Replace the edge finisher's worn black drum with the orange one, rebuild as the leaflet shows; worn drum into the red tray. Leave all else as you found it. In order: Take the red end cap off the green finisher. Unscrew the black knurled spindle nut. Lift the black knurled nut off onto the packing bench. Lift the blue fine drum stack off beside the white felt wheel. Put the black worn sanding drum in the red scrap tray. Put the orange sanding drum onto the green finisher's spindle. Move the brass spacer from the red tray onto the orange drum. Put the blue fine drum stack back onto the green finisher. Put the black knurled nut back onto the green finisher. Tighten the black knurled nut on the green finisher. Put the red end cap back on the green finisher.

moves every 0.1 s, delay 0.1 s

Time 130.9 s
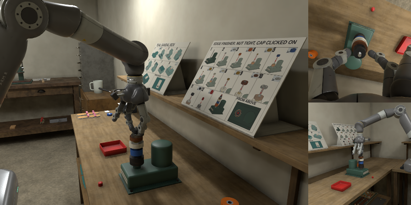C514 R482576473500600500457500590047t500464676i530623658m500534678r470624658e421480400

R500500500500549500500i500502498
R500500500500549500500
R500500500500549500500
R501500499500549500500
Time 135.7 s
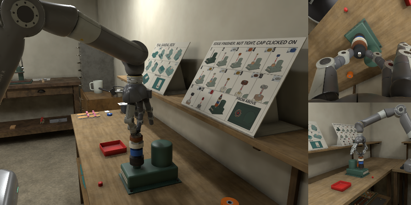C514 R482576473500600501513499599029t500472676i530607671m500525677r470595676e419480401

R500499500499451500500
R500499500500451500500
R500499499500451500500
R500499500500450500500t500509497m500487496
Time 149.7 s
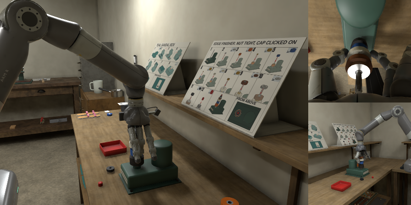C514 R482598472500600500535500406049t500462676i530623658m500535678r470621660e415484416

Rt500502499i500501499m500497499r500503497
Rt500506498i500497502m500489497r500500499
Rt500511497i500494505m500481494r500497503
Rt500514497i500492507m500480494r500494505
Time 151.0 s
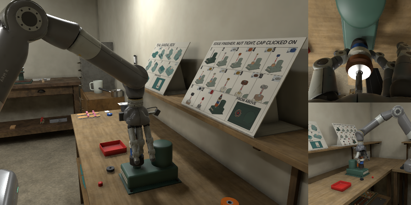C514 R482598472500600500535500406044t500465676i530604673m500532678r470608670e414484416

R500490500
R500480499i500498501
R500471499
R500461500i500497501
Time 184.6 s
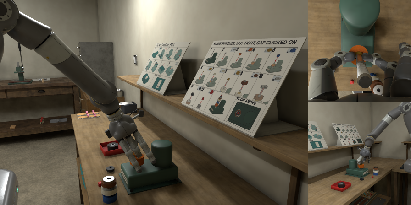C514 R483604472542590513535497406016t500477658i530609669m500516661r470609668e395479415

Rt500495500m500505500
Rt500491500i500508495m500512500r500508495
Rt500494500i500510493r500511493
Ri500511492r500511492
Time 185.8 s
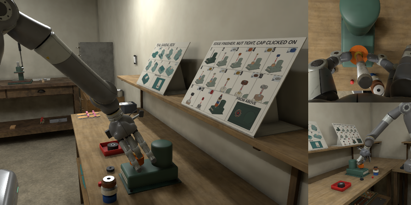C514 R483604472542590513535497406038t500468659i530622659m500530661r470624657e395479415

Rt500460520m500542519
Rt500446514m500552512
R500505501t500452505i500503497m500535504
Rm500521498
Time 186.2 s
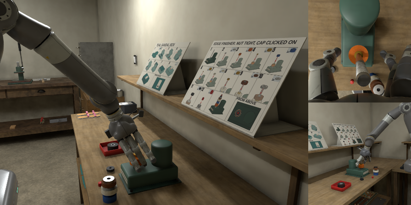C514 R483604472541590513535497406140t500419679i530622659m500582680r470625657e395479415

Rt500488497
Ri500505496
R500500500
R496497498i500502498
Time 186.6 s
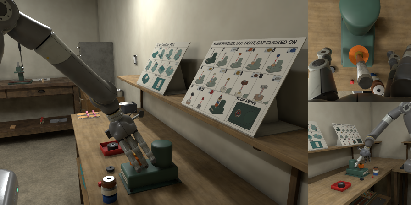C514 R483604472542590513535497406152t500408676i530624657m500590678r470625657e395479415

R490494496
R484491493
R480490491t500502500m500498500
R476493484499500503500t500511500m500490500
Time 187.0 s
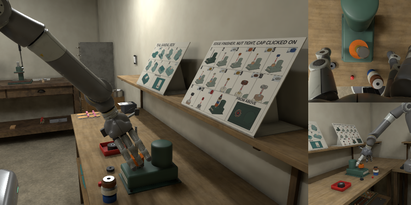C514 R476601469542590513535497407152t500408676i530625657m500590678r470625657e391476409

R474499476498500506500t500512500m500488500
R473508466497500510500t500511500m500489500
R470515458496501514500t500509500m500489500
R469523457495501516500t500507500m500489500
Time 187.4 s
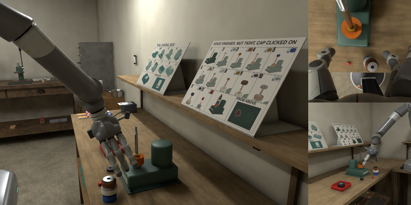C514 R464604455529595509535498406130t500422676i530625657m500575678r470625657e391472397

R468530460494500516500t500506500m500489500
R469532468495500516500t500506499m500489499
R471530475495500516500t500507499m500489499
R478523482496500512500t500508500m500488500
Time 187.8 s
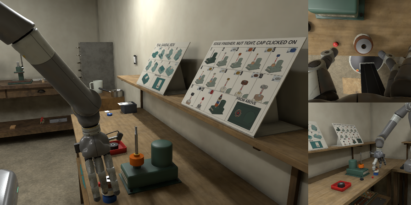C514 R450617440506600502536499407108t500429676i530625657m500560678r470625657e394473399

R485515489498500507500t500509500m500487501
R492507494t500509500m500487501
R497502498t500509500m500495500
Rt500509500m500495500
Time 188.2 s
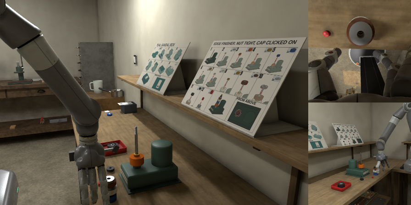C514 R445621437500600500536500407084t500439676i530625657m500547679r470625657e396474402

Rt500509500
Rt500510500
R502501500t500510500
R506504502t500502500i500499501m500494499r500499501
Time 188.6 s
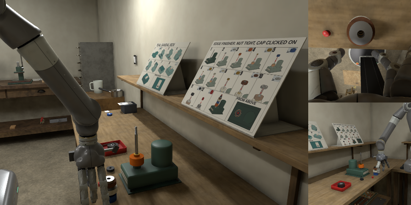C514 R445621437500600500536500407071t500449676i530625657m500544679r470625657e396474402

R511508504t500501500i500500499m500499500r500500501
R516510506t500502499i500500499m500497499
R519510507t500504500i500501499m500502500
R521509508
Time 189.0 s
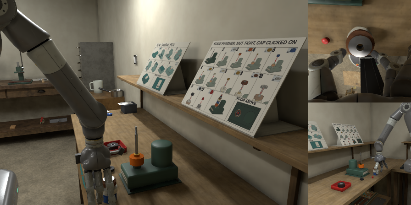C514 R452625440500600500536500407066t500452676i530624657m500541678r470624658e401477410

R520508507r500501499
R517506506t500501500
R512504504
hold
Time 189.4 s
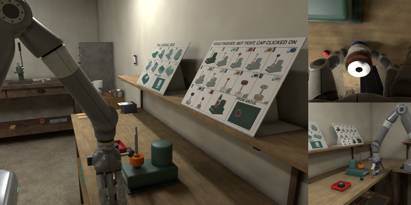C514 R459628442500600500536500407066t500454676i530625656m500543678r470623658e406481415

R501500500
hold
R500500500t500506500m500494500
Rt500512500m500488500
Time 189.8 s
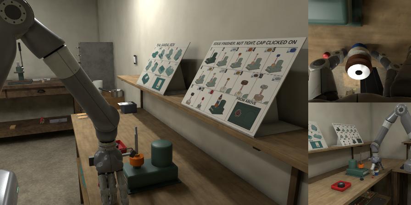C514 R460628442500600500536500407064t500455676i530625657m500542678r470623658e406481415

R500501500t500512500m500488500
Rm500494500
Rt500504499i500498502m500494499r500500499
Rt500509498i500494505m500485496r500497502
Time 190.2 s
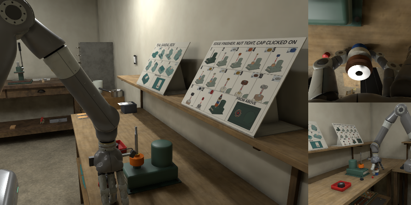C514 R459628443500600500536500407046t500464676i530625657m500533678r470623659e406481416

Rt500514496i500493506m500477493r500494505
Ri500492506r500494505
Rt500516496i500492506m500477493r500495504
Ri500492506m500478493r500495503
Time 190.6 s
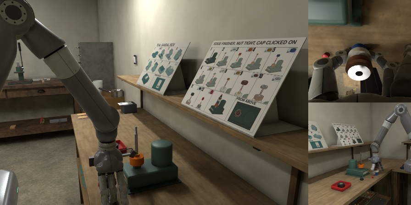C514 R460629442500600500536500407042t500465676i530615664m500531678r470613667e406481416

R500500500i500492505r500496503
Ri500492505r500497502
Ri500492505r500496503
Ri500492505r500498501
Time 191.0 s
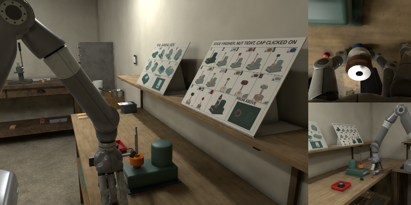C514 R460629442500600500536500407042t500466676i530606671m500531678r470608670e406481416

Ri500492504
R500499500i500493503
R500495500i500495502r500497502
R500488500
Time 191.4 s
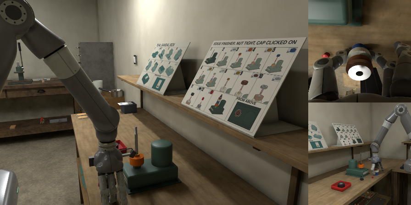C514 R460628442500600500536500407042t500466676i530597675m500531678r470607671e405481415

R501477501
R503468503i500498501r500499500
R506460507
R509456510
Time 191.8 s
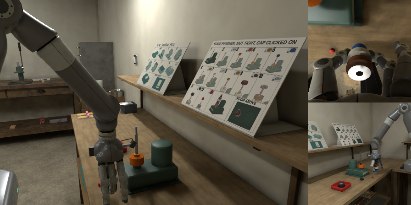C514 R461615444500600500536500407042t500466676i530595676m500531678r470603673e400476407

R510455511r500497502
R510454512r500495502
R510454512
R511455513
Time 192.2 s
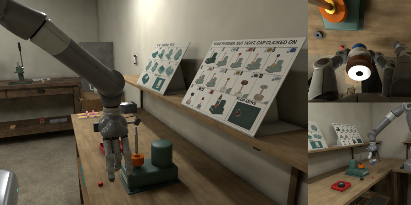C514 R465595449501600500536500407042t500466676i530595676m500531678r470599675e397474400

R513456514r500496502
R514457516
R515458519
R516462521
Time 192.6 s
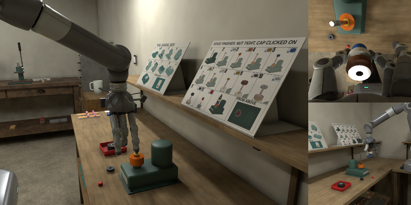C514 R471575456500600500535500406042t500466676i530595676m500531678r470595676e397474400

R518468525e507507523
R519476528
R518489527
R516500522
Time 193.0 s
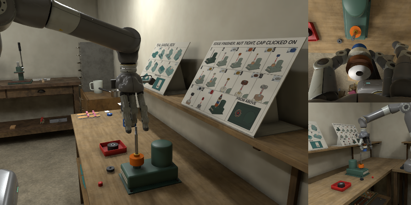C514 R479565468500600500536500407042t500466676i530595676m500531678r470595677e401477410

R511505515
R505504509
R502501503
R501500500
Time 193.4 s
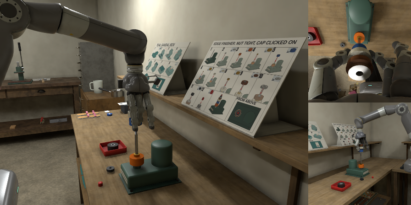C514 R482567472500600500536500407042t500466676i530595676m500531678r470595677e403480416

hold
R499499500
hold
hold
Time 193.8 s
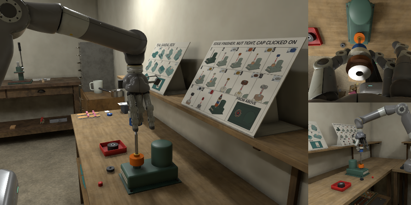C514 R482567472500600500536500407042t500466676i530595676m500531678r470595677e403480415

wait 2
R500502500
R500506500
R500508500
R500507500
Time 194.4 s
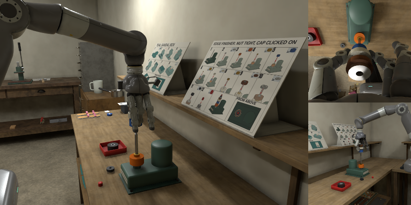C514 R482569472500600500536500407042t500466676i530595676m500531678r470595677e404480416

hold
R500500500
hold
hold
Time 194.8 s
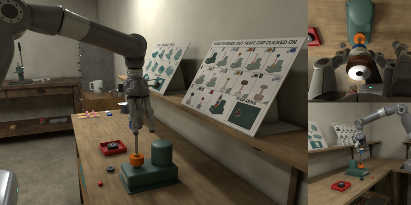C514 R482570473500600500536500407042t500466676i530595676m500531678r470595677e404480416

R500502499
R500504499
R500506500
R500507500
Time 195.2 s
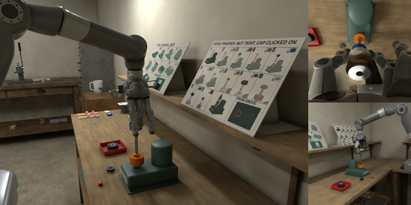C514 R482572472500600500536500407042t500466676i530595676m500531678r470595677e404481416

R500508500
R500508499
R500508499
R500508500
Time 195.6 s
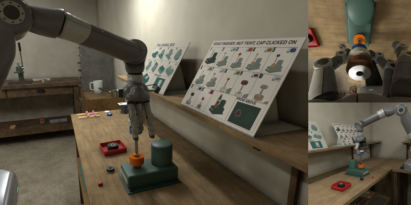C514 R482576472500600500536500407043t500465676i530595676m500532678r470595677e404481417

R500508500
R500507500
R500507499
R500507499
